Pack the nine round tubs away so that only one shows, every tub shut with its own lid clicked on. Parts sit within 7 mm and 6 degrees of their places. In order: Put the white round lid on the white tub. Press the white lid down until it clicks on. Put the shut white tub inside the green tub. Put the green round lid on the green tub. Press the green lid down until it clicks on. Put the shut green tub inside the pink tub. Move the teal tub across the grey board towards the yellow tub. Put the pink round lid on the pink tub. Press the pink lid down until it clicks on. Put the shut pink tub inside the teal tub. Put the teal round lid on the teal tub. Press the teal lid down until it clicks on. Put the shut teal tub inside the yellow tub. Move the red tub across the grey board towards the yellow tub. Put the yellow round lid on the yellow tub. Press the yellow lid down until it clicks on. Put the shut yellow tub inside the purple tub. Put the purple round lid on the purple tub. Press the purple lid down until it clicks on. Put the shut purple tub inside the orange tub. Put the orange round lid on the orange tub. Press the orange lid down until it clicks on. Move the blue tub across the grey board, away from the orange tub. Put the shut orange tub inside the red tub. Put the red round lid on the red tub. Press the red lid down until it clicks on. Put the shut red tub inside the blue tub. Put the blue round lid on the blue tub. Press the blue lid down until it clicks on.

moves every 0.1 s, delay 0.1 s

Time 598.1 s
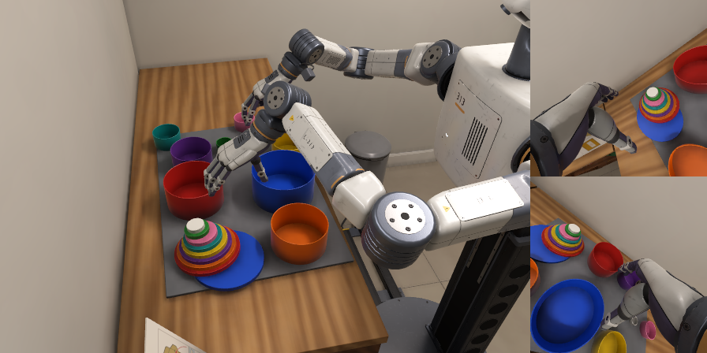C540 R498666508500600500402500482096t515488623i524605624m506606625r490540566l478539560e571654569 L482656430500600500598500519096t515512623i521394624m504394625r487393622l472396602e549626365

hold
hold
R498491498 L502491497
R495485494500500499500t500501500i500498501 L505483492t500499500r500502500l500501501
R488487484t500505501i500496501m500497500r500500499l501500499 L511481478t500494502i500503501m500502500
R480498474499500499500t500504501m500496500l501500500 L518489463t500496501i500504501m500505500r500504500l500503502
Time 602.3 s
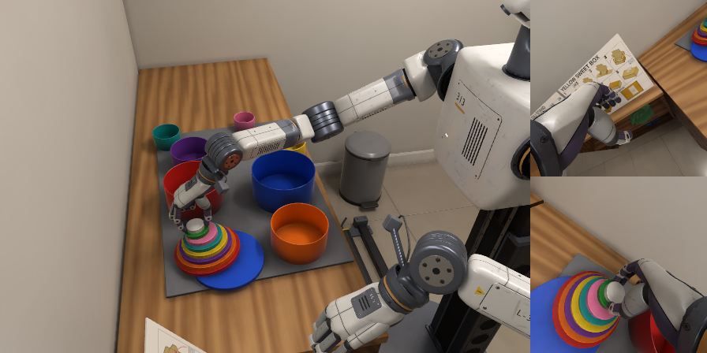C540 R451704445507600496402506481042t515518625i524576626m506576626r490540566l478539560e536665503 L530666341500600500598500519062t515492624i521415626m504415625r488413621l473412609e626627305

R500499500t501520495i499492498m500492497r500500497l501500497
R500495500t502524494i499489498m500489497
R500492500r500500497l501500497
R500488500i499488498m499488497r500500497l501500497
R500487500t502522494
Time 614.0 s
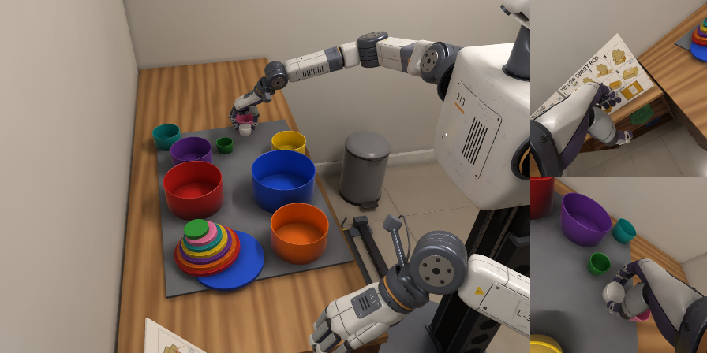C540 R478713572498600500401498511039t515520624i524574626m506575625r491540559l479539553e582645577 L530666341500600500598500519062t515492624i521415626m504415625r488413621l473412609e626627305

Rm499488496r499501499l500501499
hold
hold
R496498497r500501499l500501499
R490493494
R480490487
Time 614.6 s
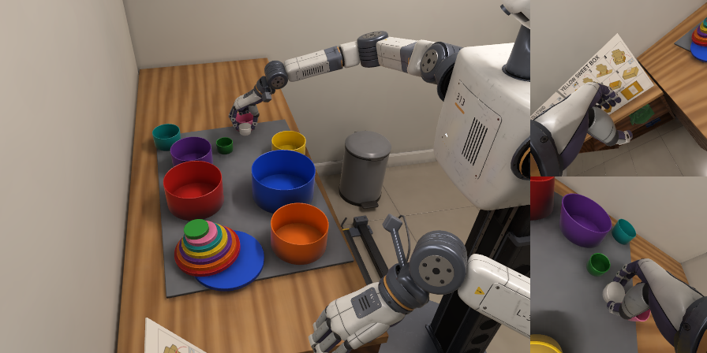C540 R477713572498600500401498511039t515520624i524574626m505574625r490541557l478541551e581646577 L530666341500600500598500519062t515492624i521415626m504415625r488413621l473412609e626627305

R470489481r500502499l500501499
R465493477
R466497478
R473501482500501500500
R482505488
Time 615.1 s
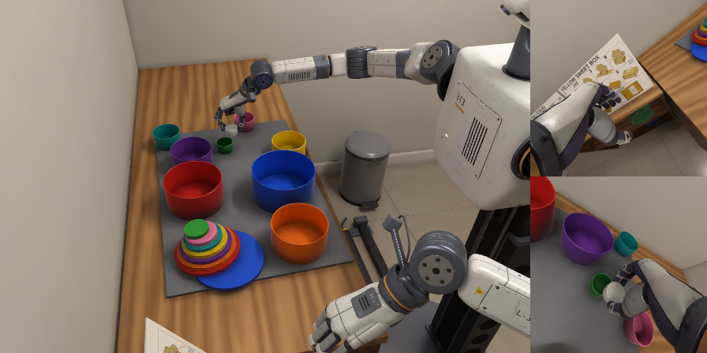C540 R463709563499600500401499511039t516520624i524574626m505574625r490543556l478542550e569655567 L530666341500600500598500519062t515492624i521415626m504415625r488413621l473412609e626627305

R490506493
hold
hold
hold
R500505500
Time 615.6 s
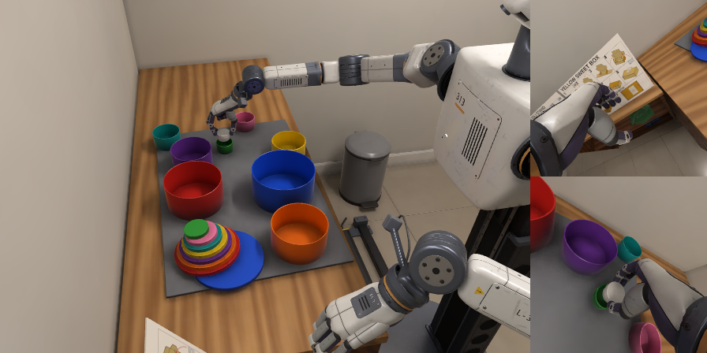C540 R460711560499600500401499512039t516520624i524574626m505574625r490543556l478542550e566657565 L530666341500600500598500519062t515492624i521415626m504415625r488413621l473412609e626627305

R499510500500500501500
R499516500
R500517500t501517496i499491498m501491497
R500515501t500506499i500497499m500497499
R500511500t500499500i500501500m500501500
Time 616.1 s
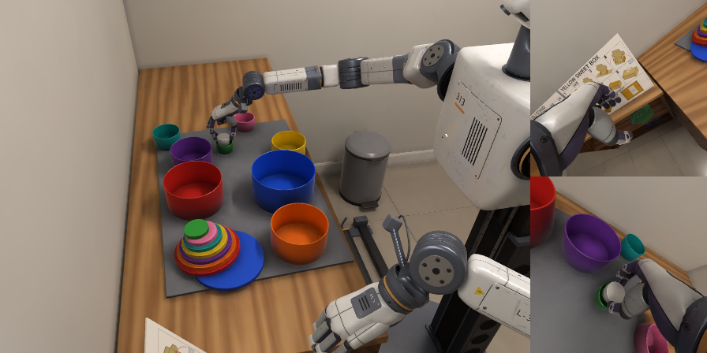C540 R459717560498600500401498512040t515519624i524574626m506575625r490543556l478542550e566660563 L530666341500600500598500519062t515492624i521415626m504415625r488413621l473412609e626627305

R500506500t500497500i500504500m499503500
Rt500496500i500505500m500505500
Rt500490500i500511500m500511500r500498504l500498504
Rt500492500i500508500m501507500r500499504l500499503
Ri500504500r500498507l501498506
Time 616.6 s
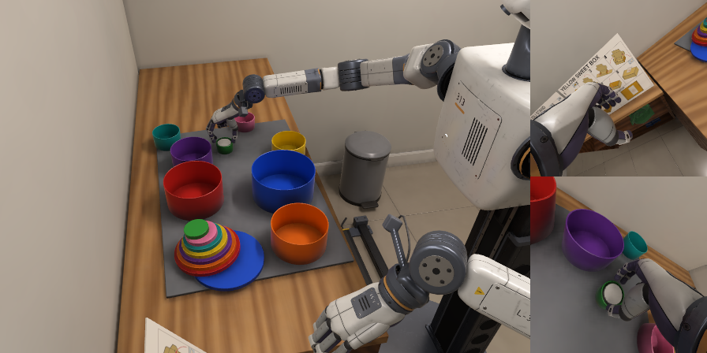C540 R459719560498600500401498512056t515512625i524583626m506583625r490542558l478541552e566660563 L530666341500600500598500519062t515492624i521415626m504415625r488413621l473412609e626627305

Rt500499500l501499502
Rr500500504l501498503
R500494499r500500502l501499503
R500484496r500500502e500491505
R498472488t500499500i500501500m500501500r500500502
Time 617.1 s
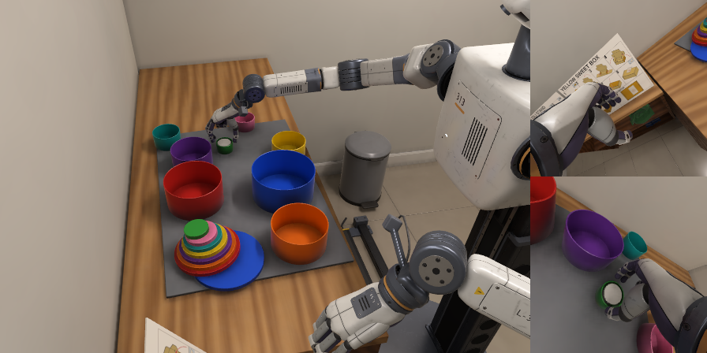C540 R459717560498600500401498512060t515509625i524584626m506585625r490541565l479538558e566659564 L530666341500600500598500519062t515492624i521415626m504415625r488413621l473412609e626627305

R497465475500499499500
R496466460t500498500i500502500m500502500r500500501l500501501
R495471448499500498500
R495480441t500498500i499502500m500502500
R494486438499500498500
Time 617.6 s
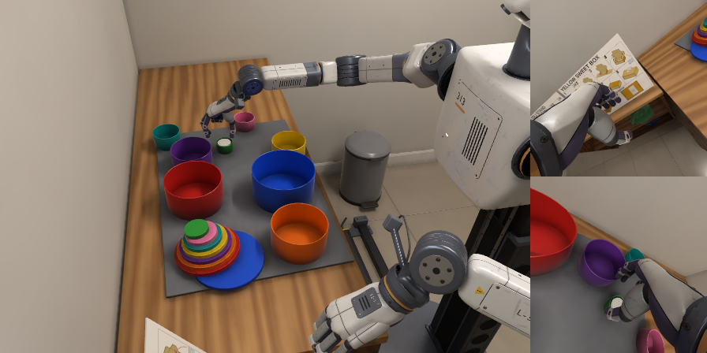C540 R458702541500600500401500512064t515507625i524586626m506587625r490541566l479539559e562657561 L530666341500600500598500519062t515492624i521415626m504415625r488413621l473412609e626627305

R494489437t500497500i500502500m500502500
R494490436499500498500t500498500
R494492436499500498500t500497500i500503500m500503500
R494494436e474506468
R494496437500500498500t500497500i500503500m500503500e475504467
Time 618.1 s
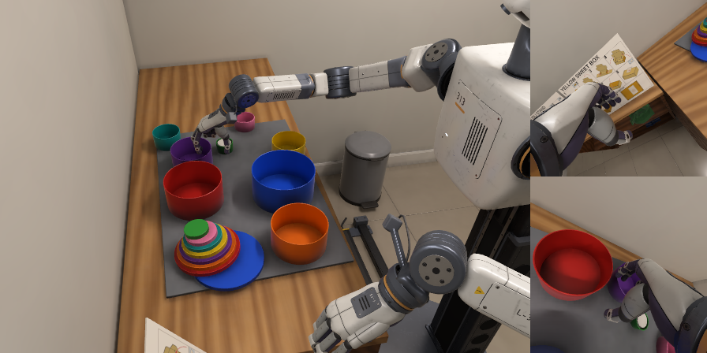C540 R455698511502600499401502511071t515504625i524590626m506590625r490541566l479539560e551662548 L530666341500600500598500519062t515492624i521415626m504415625r488413621l473412609e626627305

R494497437
R494498436499500498500t500497500i500502500m500502500
R494498436
R494498436499499499500t500498500i500502500m500502500
R494498436499499499500
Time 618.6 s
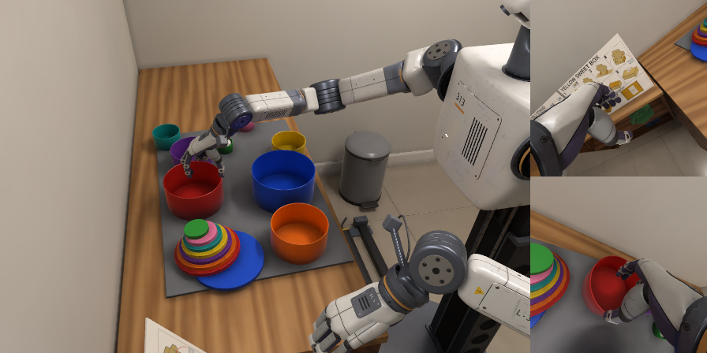C540 R453697481505600498401505511077t515501625i524592626m507592625r490541566l479539560e541663529 L530666341500600500598500519062t515492624i521415626m504415625r488413621l473412609e626627305

R494498437499500498500t500498500i500503500m500503500
R494498437
R495499442500500499500t500498500i500502500m500502500e486490454
R496502449500500499500
R496505461t500499500i500501500m500501500
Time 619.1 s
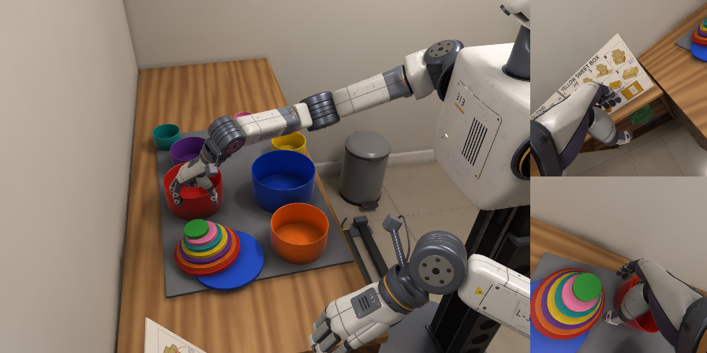C540 R451696453507600497401507511082t515498625i524596626m507595625r490541566l479539560e533660507 L530666341500600500598500519062t515492624i521415626m504415625r488413621l473412609e626627305

R498509472
R498508484499500500500
R499506494
hold
hold
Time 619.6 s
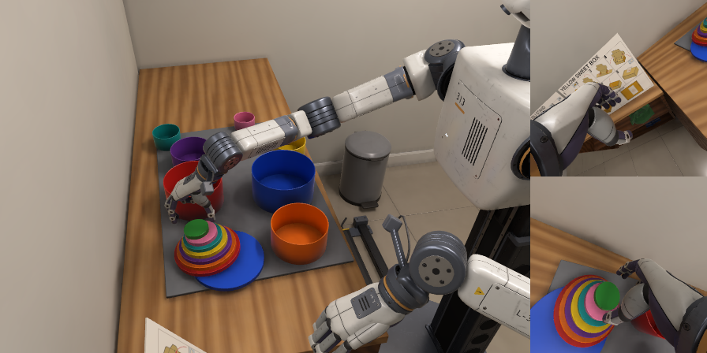C540 R450699445508600496401508511084t515497625i524596626m507596625r490541566l479539560e533659499 L530666341500600500598500519062t515492624i521415626m504415625r488413621l473412609e626627305

hold
R501508499t500503500i500497500m500497500
R501515499t500505500i500499500r500500499
R501519499t500503500i500497500m500497500r500499500
R501514499t500504500m500497500r500500499
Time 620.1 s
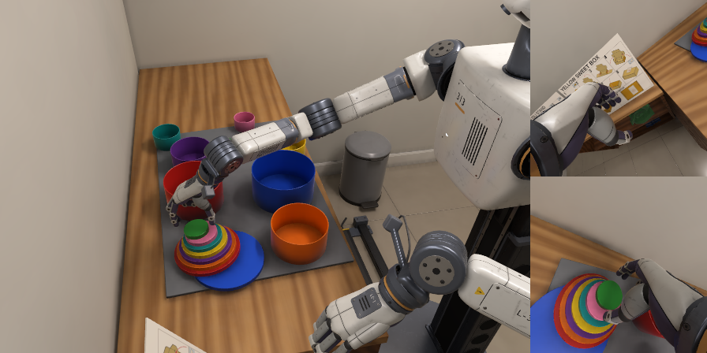C540 R450704445508600496401508511077t515501625i524594626m507593625r490540566l479539560e534661499 L530666341500600500598500519062t515492624i521415626m504415625r488413621l473412609e626627305

R501511499t500511501i500494501m500493500r500500498l500500498
R501509500t500504500i500497500m500495500r499500500l500499500
R501506500t500503499i500498499m500495500r500500501
R501504500t500500499m500495500l500500501
Rt500502499i500497499m500495500
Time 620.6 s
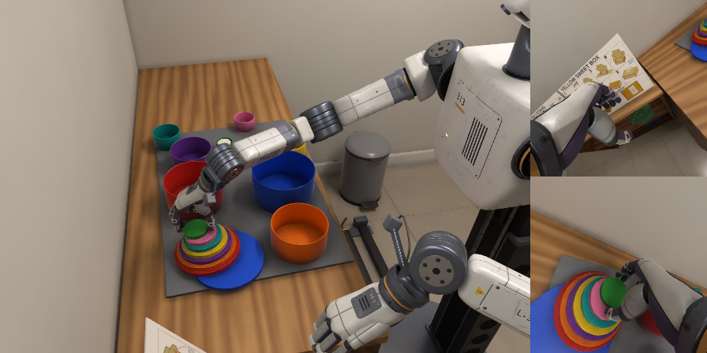C540 R451707445508600496401508511065t515507624i524590625m507586625r490540566l479539559e534663499 L530666341500600500598500519062t515492624i521415626m504415625r488413621l473412609e626627305

Rt500505500i500494500m500495500
Rt500500501i500494500m500501500
Ri500494500
R499500500t500501500i500499500m500499500
R499499500t500512499i500496500m500494499r500500499l500500499
